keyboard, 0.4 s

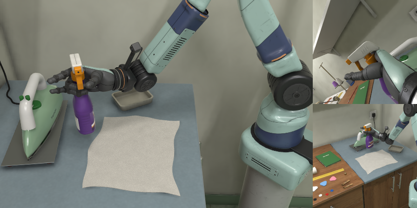R -211 418 653, -32 -2 -95, -91 -28 32, 48, tips 55 2 121, 23 97 127, 6 34 70, -8 27 74, -29 104 102. Camera 635, 0 57 82, 100 0 0

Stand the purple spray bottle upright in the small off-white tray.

> d14 r3 w54 k1 e16 j1
